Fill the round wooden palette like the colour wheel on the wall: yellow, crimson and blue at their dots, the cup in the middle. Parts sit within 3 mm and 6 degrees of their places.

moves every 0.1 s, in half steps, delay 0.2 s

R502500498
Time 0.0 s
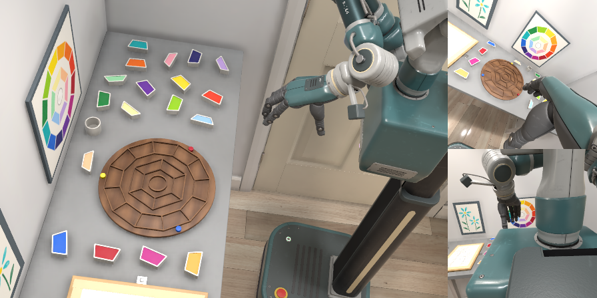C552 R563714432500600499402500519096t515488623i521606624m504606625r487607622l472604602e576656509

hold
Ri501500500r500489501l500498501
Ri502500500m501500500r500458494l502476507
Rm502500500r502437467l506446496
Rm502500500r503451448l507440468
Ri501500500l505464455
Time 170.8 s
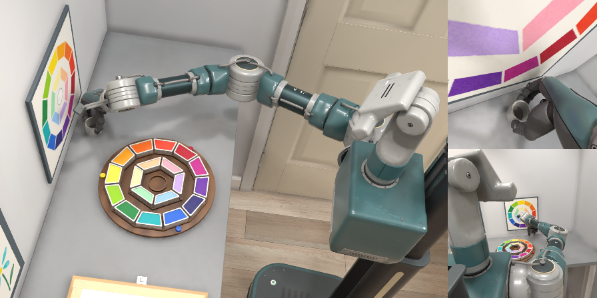C552 R445787482488599492443500582035t515521624i523571626m506572625r490540562l479540556e544747495

Rr500500497l500500498
hold
Rr500501498l500501498
hold
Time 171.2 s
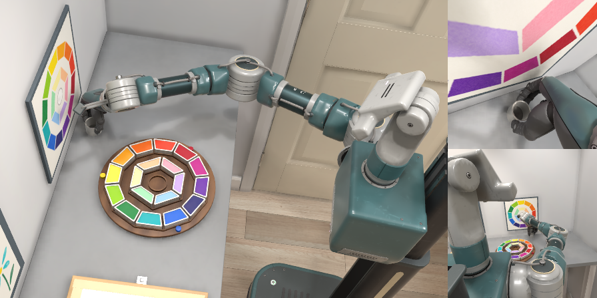C552 R445787482488599492443500582035t515521624i524570626m506571625r490540558l479541553e544747495

R503490498
R508478495r499501499l500501499
R521460481e504476509
R537446464e506474513
R562444441r500501499
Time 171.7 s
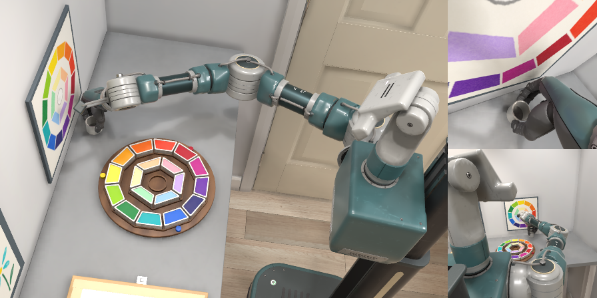C552 R447783481488599492443500582035t515521624i524570626m506572625r490541557l478542551e545745497

R583454422
R597472411
R601486406501500497500e504500507
R603498405e499502498
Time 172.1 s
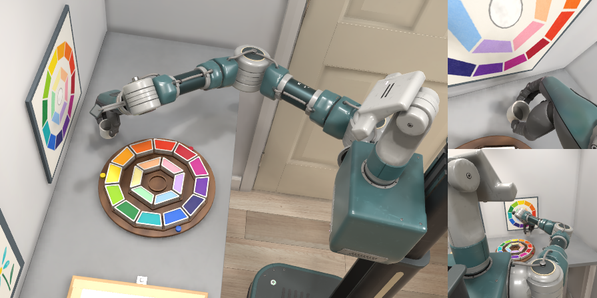C552 R462774467487599492443499582035t515521624i524570626m506571625r490542556l478542551e547742501

R601500406
R598506408
R589514416
R565514439
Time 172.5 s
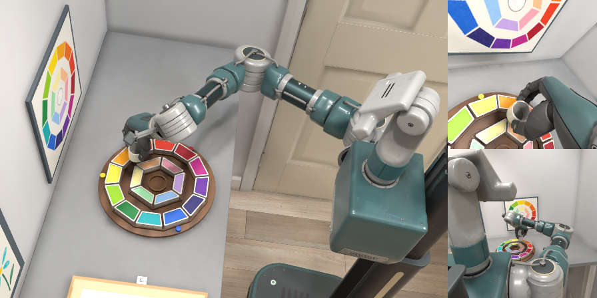C552 R482774448488599492443500582035t515521624i524570626m506571625r490542556l478542551e547744500

R543514460
R522508479
R508502490
hold
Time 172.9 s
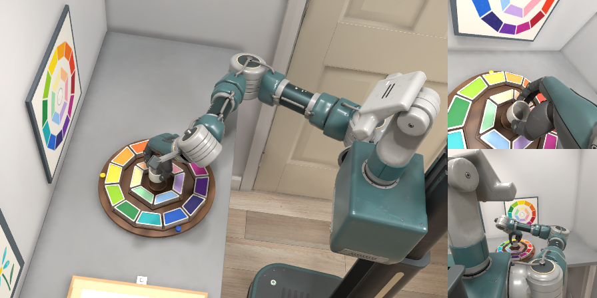C552 R492777439489599492443500582035t515521624i524570626m506571625r490542556l478542551e545746496

hold
hold
hold
R501510497e503482508
R499520498e504482507
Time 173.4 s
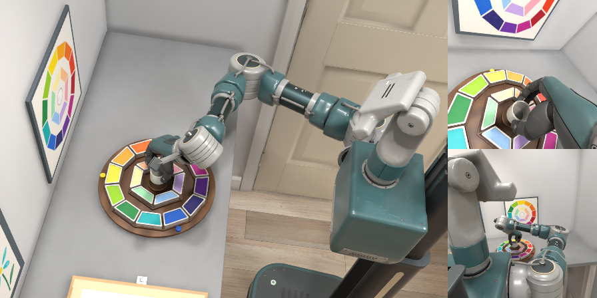C552 R492777439489599492443500582035t515521624i524570626m506571625r490542556l478542551e545746496

R500526500e503484505
R501528497e502486503
R503526498e502488503
R502512499e501484502
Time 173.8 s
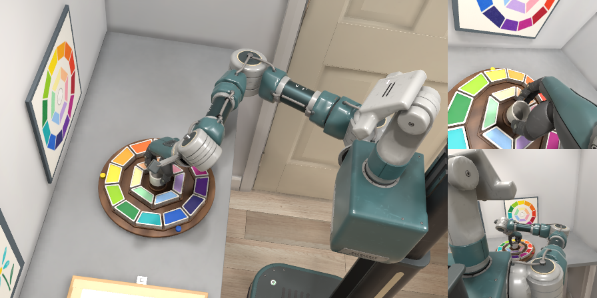C552 R492781439489599492443500582035t515521624i524570626m506571625r490542556l478542551e545742497

hold
R502502499
R501498497
hold
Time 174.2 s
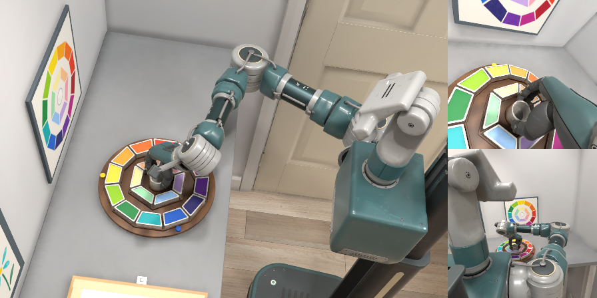C552 R492784439489599492443500582035t515521624i524570626m506571625r490542556l478542551e545740498

Rt501513498i499492498m500494498
Rt500504499i500497499m500498499
R503500498t500499500i500501500m500501500e498490501
Rt500499500i500502500e500490500
Rt500499500i500502500m500502500
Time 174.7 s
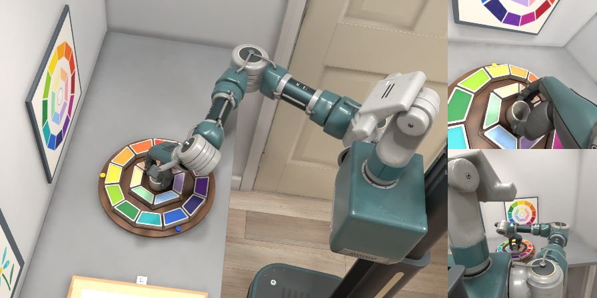C552 R492784439489599492443500582036t515520624i524571625m506572625r490542556l478542551e545740498

R501492497t500498500i500502500m500502500
R501484497t500495500i500507500m500506500r500499501l500499501e501474497
R502472499t500490500i500512500m500510500r500497503l500500503e503454501
R504466502t500486500i500515500m500514500r500499506l500499504e506446501
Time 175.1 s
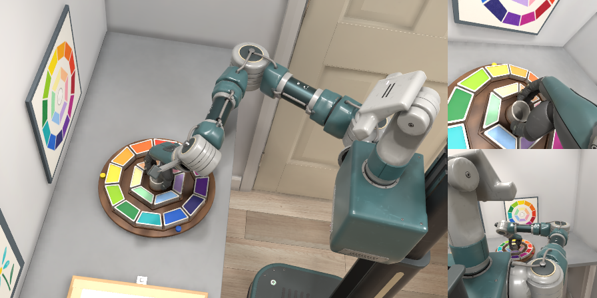C552 R492784439489599492443500582040t515518624i524573626m506574625r490542556l478542551e545739498

R509464518t500485500i500515500m500515500r500499505e517444515
R518474539l501497504e532456534
R530468569r500500502l501498503e553470561
R540464591r500500502l501499503e570484576
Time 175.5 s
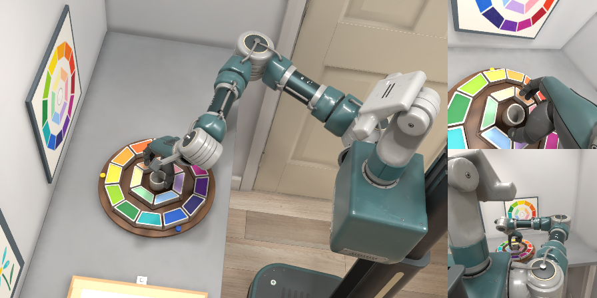C552 R492777442489599492443500582075t514502624i524592626m506592625r490540562l478541555e549726501

R545460607r500500502e587492584
R544458609r500500502e596492579
R543460603l500500501
R541464593
